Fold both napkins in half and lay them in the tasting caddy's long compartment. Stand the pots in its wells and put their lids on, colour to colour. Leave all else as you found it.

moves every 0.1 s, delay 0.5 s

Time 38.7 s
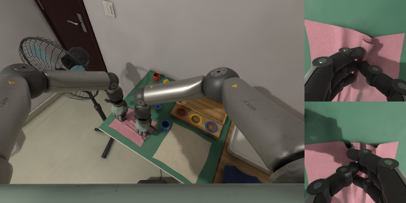C555 R491688331500600500448500414000t500497644i523497645m500509649r477500645e552577319 L456688354500600501551500586000t500514643i523503645m500497647r477494645e413571315

Ri500501500m500495498
Ri500499500
Rt500502499
Rm500494497r500499500 L502499499
hold
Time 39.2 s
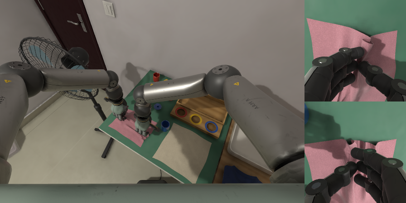C555 R491686331500600500448500414000t500494645i523504647m500508649r477504646e553575319 L456686354500600501551500586000t500513643i523503645m500497647r477495645e412569315

Rm500495498
Rm500495498
hold
hold
Rt500501499
Rm500496498
hold
Rt500502499m500495498
Ri500500499
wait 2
R501501498 L500502499
R501503498t500497500i500505501m500501499r500505501 L500506499t500491496i500503498m500509496r500503499
R501504498t500485501i500516501m500509499r500515501 L500507499t500488495i500504498m500510496r500504499
R501504498t500477501i500520501m500515500r500523501 L500507500i500504498m500510495
R501504498t500479500i500515500m500518499r500519500 L500507500t500489495m500511495
R501504498i500513500m500514500r500513500 L500507499t500490496m500512494r500502499
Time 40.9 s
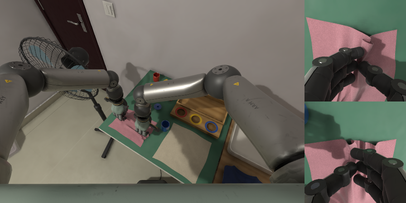C555 R491686331500600500448500414000t500494644i523503646m500508648r477503646e553575319 L457686354500600500551500586000t500513643i523503645m500497647r477495645e412569315

R501504498m500508499 L500506499m500511495
R501504498t500497500m500503500 L501506499
R501504498t500499500 L501506499r500501500
R501503498i500501500 L500506499
Lr500501500
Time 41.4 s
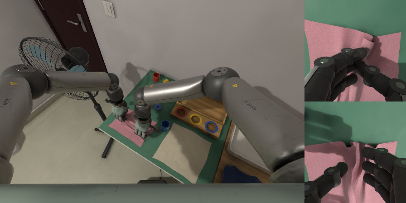C555 R491689331500600500448500415026t500477645i523520647m500520647r477522647e553577319 L456690355500600500551500586000t500508641i523507643m500497647r477498644e414572315

hold
hold
R501505499496500502500
R501510500493500504500
R502512500495500504500
